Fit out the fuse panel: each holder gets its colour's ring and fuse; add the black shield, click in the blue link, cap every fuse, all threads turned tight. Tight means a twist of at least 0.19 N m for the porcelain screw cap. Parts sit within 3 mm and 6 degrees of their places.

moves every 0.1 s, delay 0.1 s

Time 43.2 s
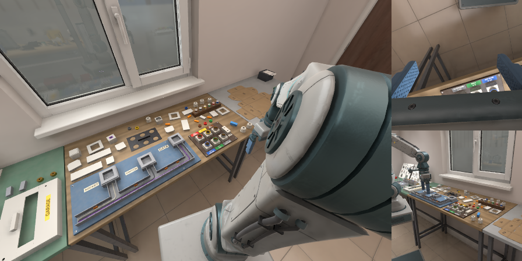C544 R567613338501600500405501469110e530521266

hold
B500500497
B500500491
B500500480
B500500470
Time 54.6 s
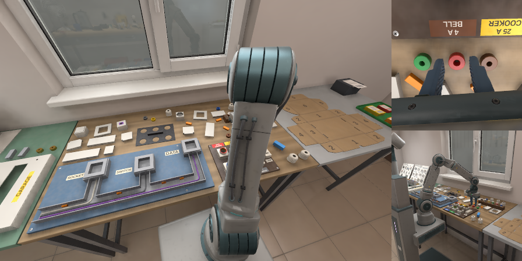C544 R557633380500600500405500469034e529528310

R500504499
hold
hold
R500500501500500500466
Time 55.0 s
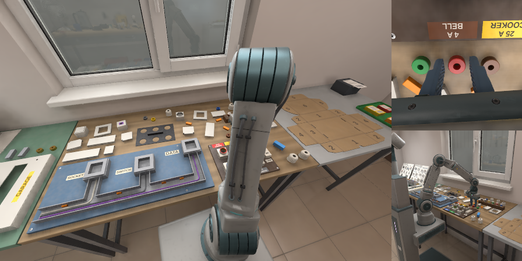C544 R557635379500600500405500469034e529529311

hold
R500500500
hold
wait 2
R500489500
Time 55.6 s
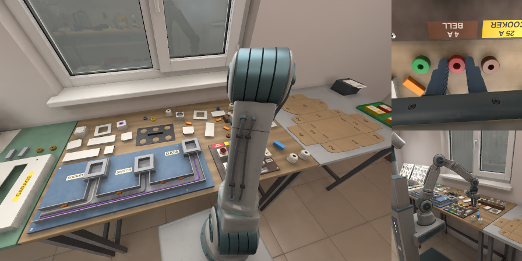C544 R557635380500600500405500469023e529529311

R498478498
R493469489
R486466480
R478472469
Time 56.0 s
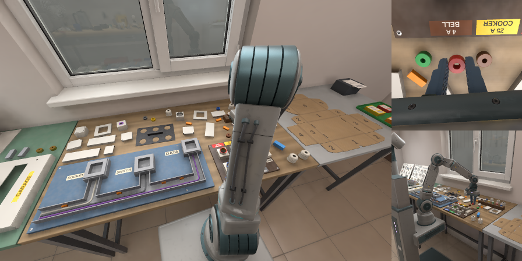C544 R555627378500600500405500469023e528526305

R472483460
R469493456
R469498456
R473502460
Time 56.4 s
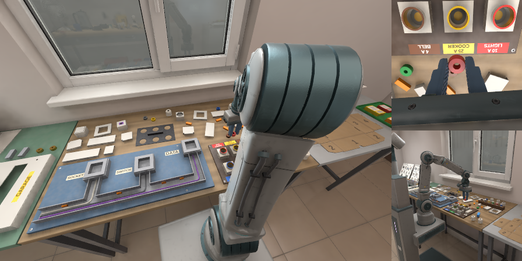C544 R544618362501600500405501469023e528521284

R477505466
R484508478
R491509488
R496506495
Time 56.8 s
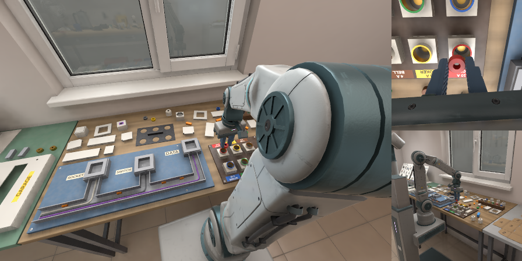C544 R534620348501600500405501469023e529521270

R499502498
hold
hold
R500505501
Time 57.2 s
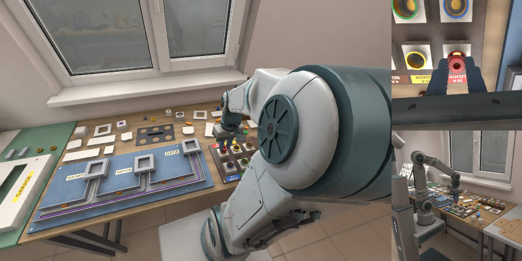C544 R533622346501600500405500469023e529521269

R499509502
R499510501
R500508500
R500505500
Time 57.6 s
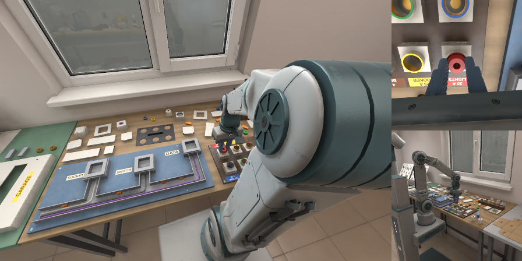C544 R533625347501600500405500469023e529521272

hold
hold
R500500500500500500510
hold
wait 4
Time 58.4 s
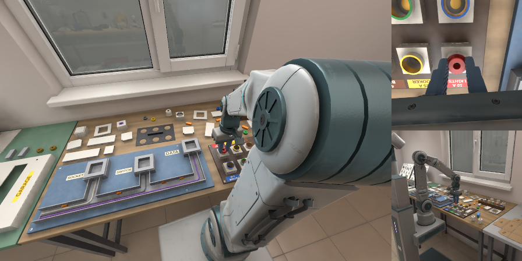C544 R533626347501600500405501469023e529521273

hold
hold
R499499501
R496492503
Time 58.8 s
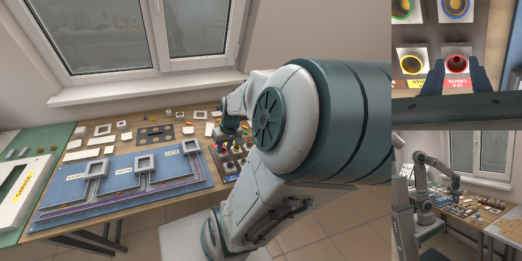C544 R533626347501600500405501469033e529521273

R490485507
R478486515
R466490523
R458495529501500500500
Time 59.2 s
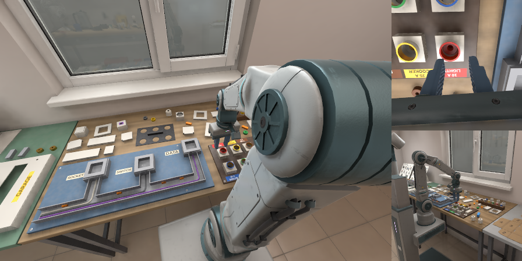C544 R528621350501600500405501469033e528521273

R456498530
R455500531502500501500
R455500531
R454500530502500501500
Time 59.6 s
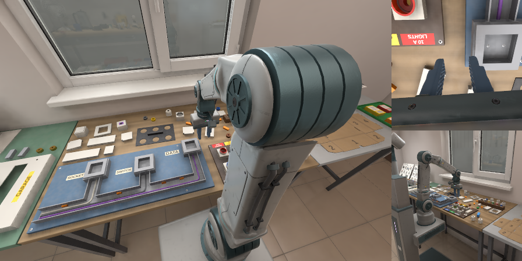C544 R509620363501600501405501469033e523521285

R454501530
R455500531502500501500
R455500531
R455500530502500501500
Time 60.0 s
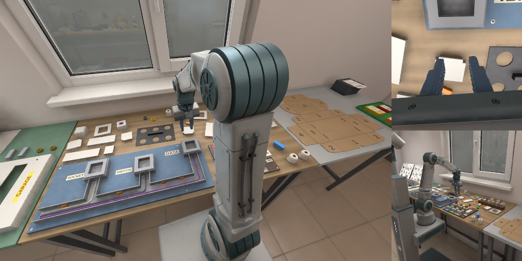C544 R489620377500600504405501469033e516525299

R455501531
R455501531502500500500
R455501531502500500500
R455500530502500501500
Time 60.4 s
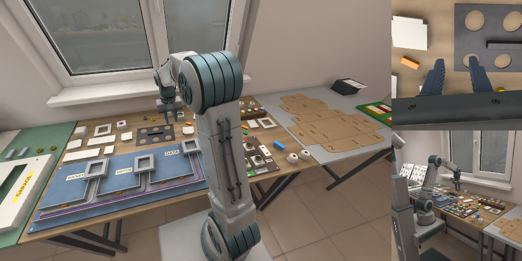C544 R469620390499600506405501470033e506532313

R455501530502500501500
R455504529
R459507527
R470512520501500501500
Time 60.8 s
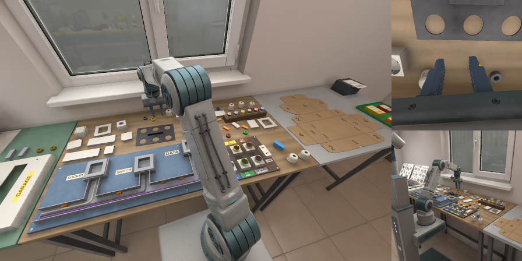C544 R450621404499600507405501470033e494543326

R483515512
R493510505
R498504502
R500500500
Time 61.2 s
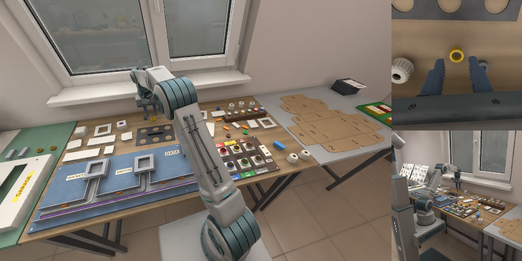C544 R441626410498600508405501470033e488552332

hold
R500501500
R501507501
R501514502
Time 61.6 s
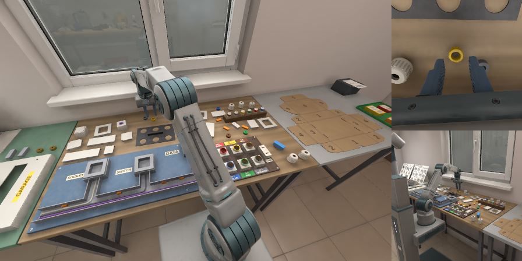C544 R441627410498600508405501470033e488552332

R501517502
R500515502
R500511501
R500508500
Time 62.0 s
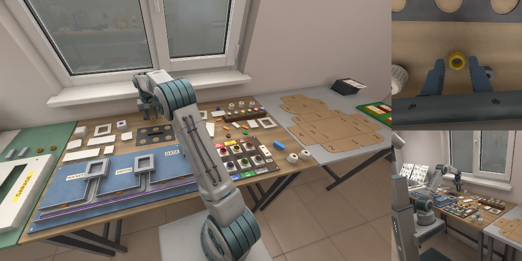C544 R441633411498600508405501470033e488553333

R500504500
hold
R500499500501500500467
hold
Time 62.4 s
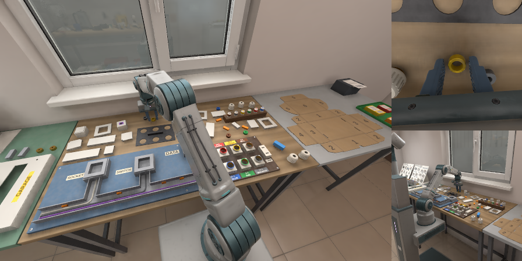C544 R441635411498600508405501470027e487554334

hold
hold
R500500500
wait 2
R500490500
R502478499
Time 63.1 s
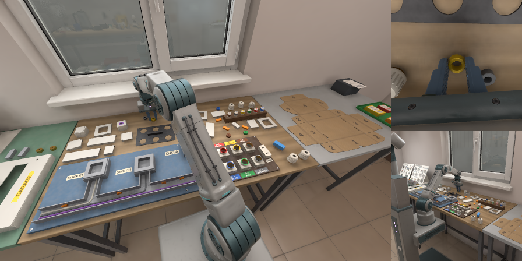C544 R441635411498600509405501470023e487554333

R511468494
R521466489
R533472482499500500500
R542482477
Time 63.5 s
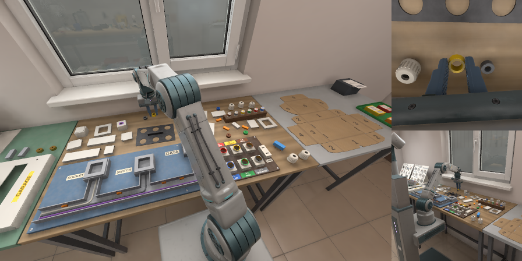C544 R445623408498600509405501470023e491547329

R547492475
R548497474
R547500474
R548500474
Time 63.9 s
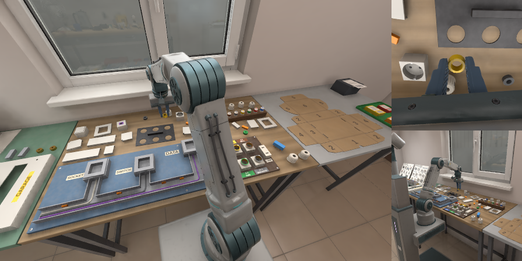C544 R465618397498600509405501469023e504535317

R548500474
R548499474
R547499474
R547500474
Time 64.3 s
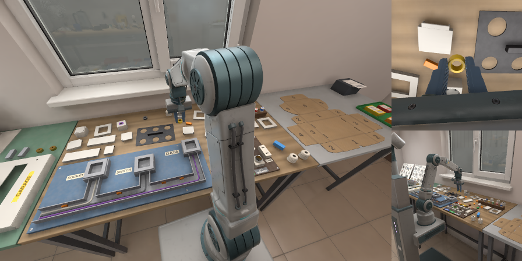C544 R485618386498600509405501469023e514527304

R547500474
R547499474
R547499474
R548500474
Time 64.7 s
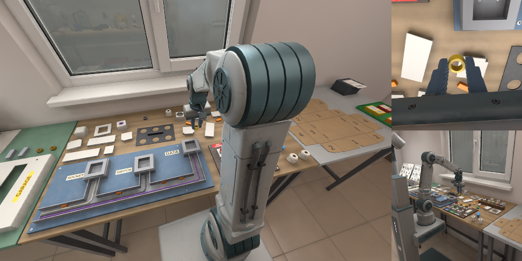C544 R506618374498600509405501469023e522522291

R547500474
R547500474
R547500474
R547501475
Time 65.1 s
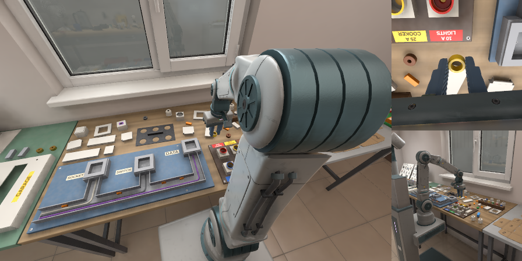C544 R526618363498600509405501469023e527521279

R542504477499500500500
R536507480
R525510487
R514511493
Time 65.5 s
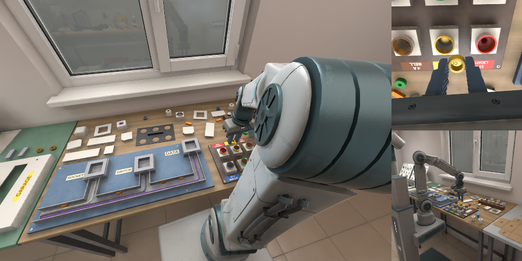C544 R545620352498600508405500469023e529521272

R505508498
hold
hold
hold
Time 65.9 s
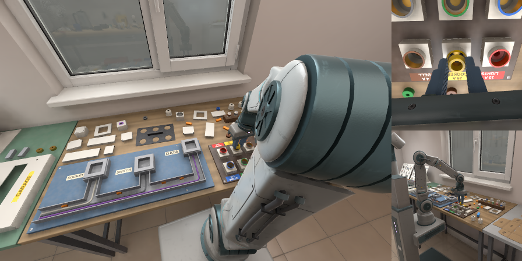C544 R548623350498600508405500469023e529521273

R500502500
R500504500
R500506500
R500507500
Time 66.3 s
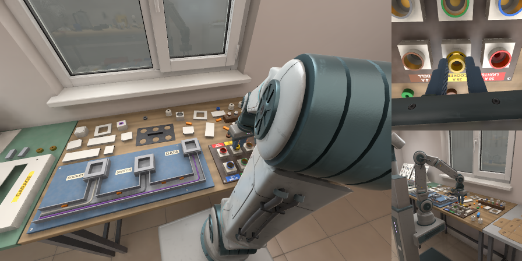C544 R548624350498600508405500469023e529521273

hold
hold
R500500500
hold
R500500500500500500510
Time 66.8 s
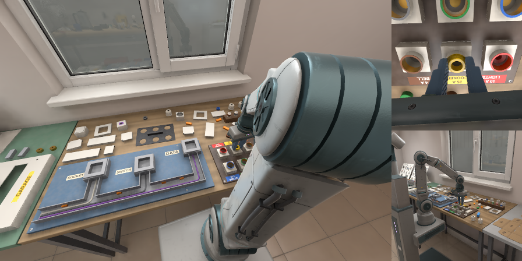C544 R548626350498600508405500469023e529521274

hold
hold
hold
R500499501
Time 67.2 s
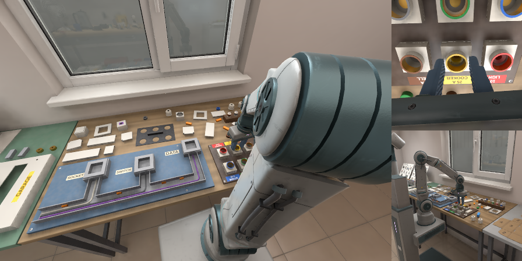C544 R548626350498600508405500469033e529521274

R500492505500502500500
R499485512500504500500
R497485527498508499500
R495491541495512499500
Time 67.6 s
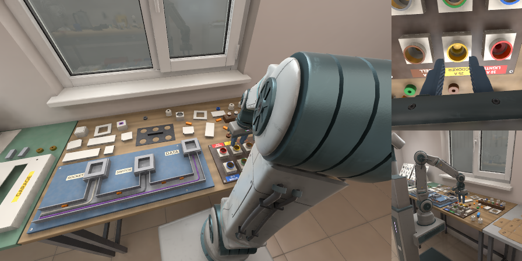C544 R548622354499600508404501474033e529521275

R493499549494514499500
R493505547495513499500
R495512534497509499500
R498517520499505500500
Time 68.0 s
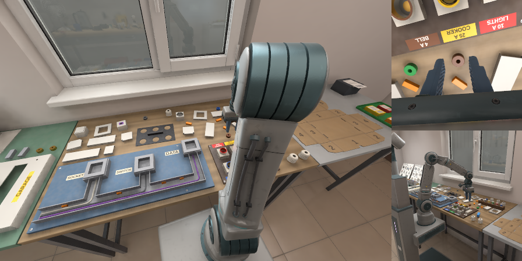C544 R545622374501600499400501492033e527523295

R499512508
R500504503501500500500
hold
hold
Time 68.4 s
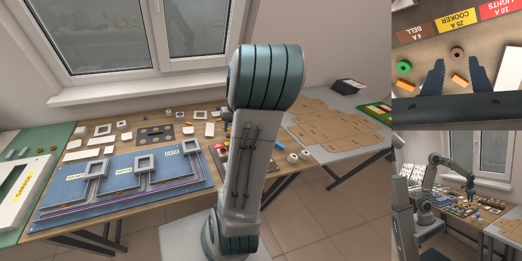C544 R545626378501600499400501495033e527525303

R500508499
R500515499
R500517500
R500516500
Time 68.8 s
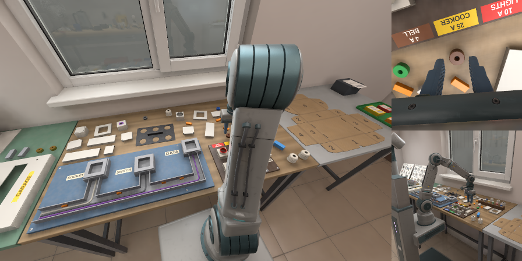C544 R545630377501600499400501495033e526526304

R500512500
R500508500
hold
hold
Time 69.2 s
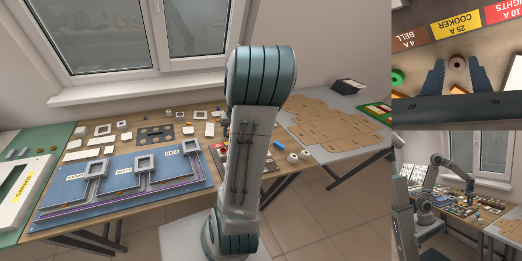C544 R545635377501600499400501495033e526527307

R500500500500500500467
hold
hold
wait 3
R500489499
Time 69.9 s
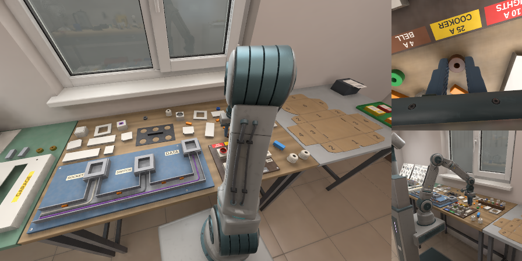C544 R545635377501600499400501495022e526527307

R501477498
R507466491
R515463483
R525472471
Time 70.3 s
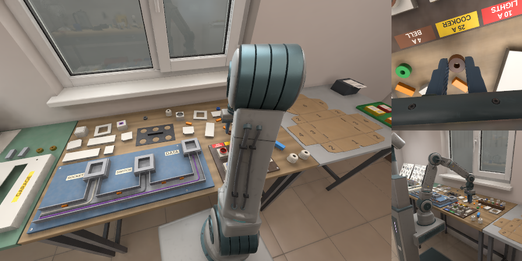C544 R546626376501600499400501495022e527525301

R531486463
R532497462
R528504465
R519510476
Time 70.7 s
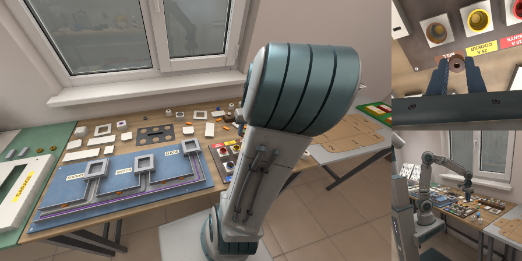C544 R558618361501600500400501495022e529522287

R510513487
R504509496
hold
hold
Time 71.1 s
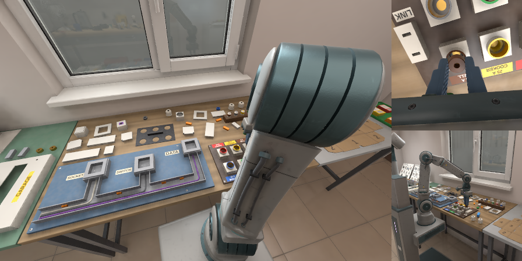C544 R564623354501600499400501495022e530521285

hold
R500502501
R500505500
R500508500
R500508500
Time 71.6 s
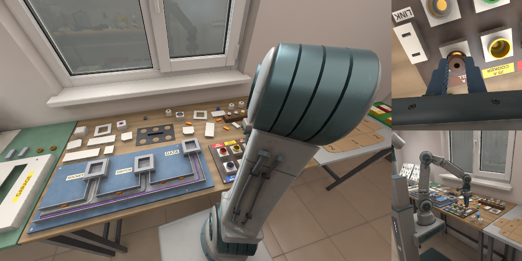C544 R564624354501600499400501495022e530522286

R500506500
hold
hold
R500500500500500500511
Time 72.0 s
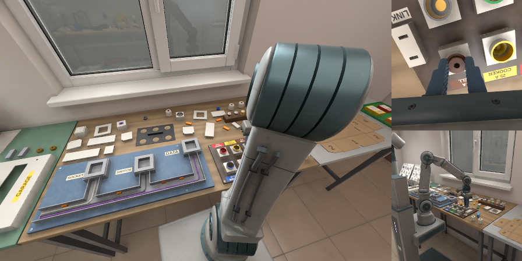C544 R564626354501600499400501495022e531522287

hold
hold
hold
R500498501
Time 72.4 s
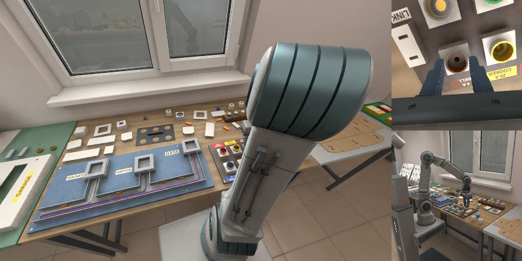C544 R564626354501600499400501495033e531522287

R499492504
R497486510
R492486524501500500500
R488490538503500500500
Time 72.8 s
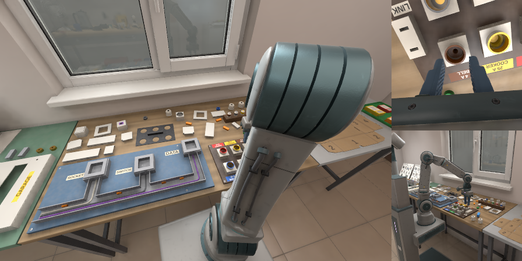C544 R563622358501600500400501495033e530522287

R485494547503500500500
R484497549504500500500
R484500551504500501500
R484500551504500501500
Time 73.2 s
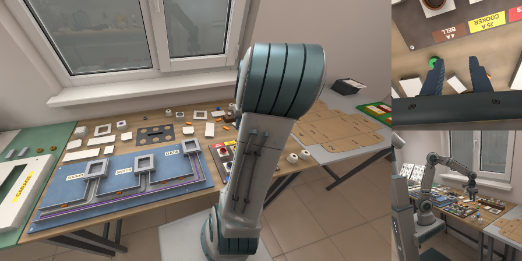C544 R556620378501600504400501495033e529524298

R484500551505500500500
R483500551505500500500
R483500551505500500500
R484500551505500500500
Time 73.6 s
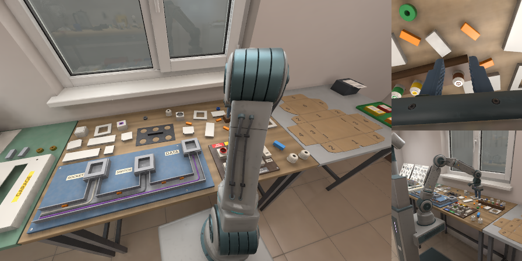C544 R549620400500599510400501495033e528529313

R484500550505500500500
R484501550504500500500
R485504549504500500500
R486507545
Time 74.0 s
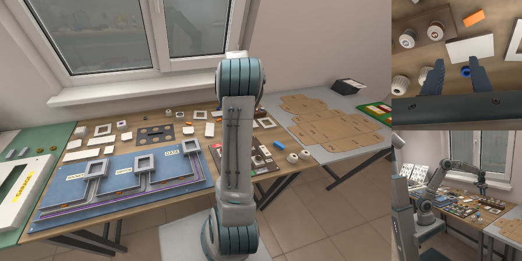C544 R543620422500599516400501495033e525538328

R489512532502500500500
R493515519
R497509508
hold
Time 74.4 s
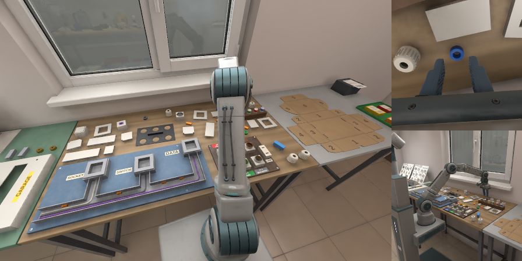C544 R539625434500598518400501495033e524547339

hold
hold
R501508501
R501516502
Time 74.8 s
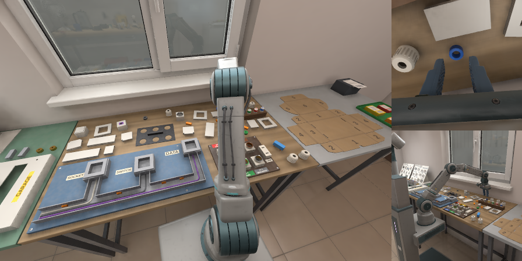C544 R539626435500598519400501495033e524548339

R501519503
R500516503
R500512502
R500509502
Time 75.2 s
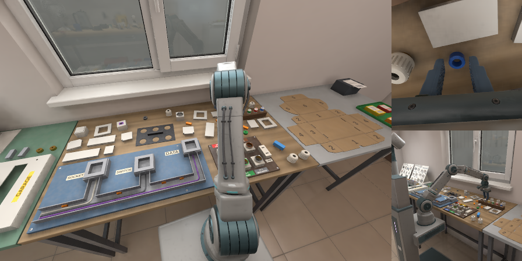C544 R539633436500598518400501495033e524550342

hold
hold
R500499499500499500467
hold
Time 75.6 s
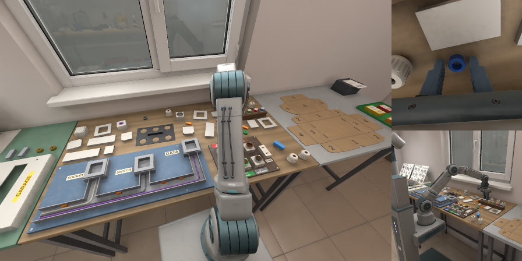C544 R539635436500598519400501495033e524551343

R500500500500500500500
hold
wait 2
R500490500
R500479499
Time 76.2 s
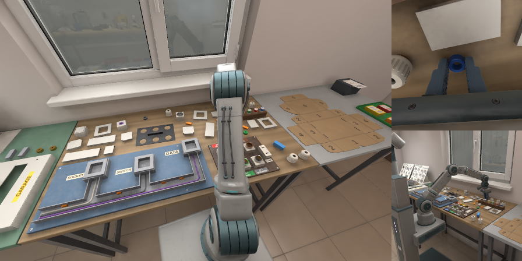C544 R539635436500598519400501495023e524551343

R500469491500495500500e499486487
R500466481500490500500e501479479
R500471466500484500500e505472468
R500482454500478501500e508469461
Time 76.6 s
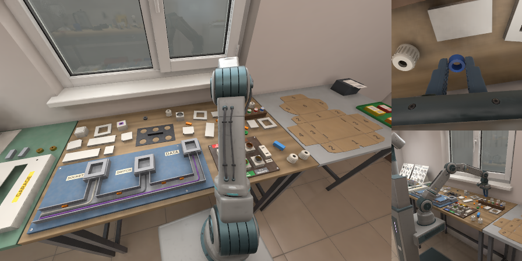C544 R539623432499598519401501488023e524545337

R499491448499475501500e509471458
R499497447499473500500
R499500447499472500500
R500500446499472500500
